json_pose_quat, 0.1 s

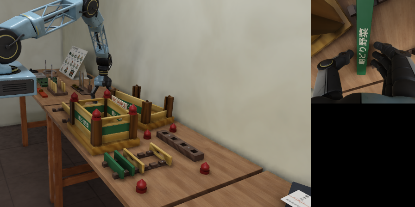R 701 401 65, -6 -5 -100, -90 43 3, 54, tips 0 -40 176, 30 37 178, 0 37 178, -30 37 178. Base. Camera -96 -1284 648, 57 77 -30, 82 -57 7
{"arm": {"position": [0.701, 0.401, 0.065], "rotation": [0.039, 0.534, -0.845, 0.005], "gripper": 0.054, "thumb": [0.000, -0.040, 0.176], "index": [0.030, 0.037, 0.178], "middle": [0.000, 0.037, 0.178], "ring": [-0.030, 0.037, 0.178]}, "base": [0.000, 0.000, 0.000]}

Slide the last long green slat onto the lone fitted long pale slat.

{"arm": {"position": [0.700, 0.400, 0.059], "rotation": [0.039, 0.533, -0.845, 0.005], "thumb": [0.000, -0.039, 0.176], "index": [0.030, 0.038, 0.178], "middle": [0.000, 0.038, 0.178]}}
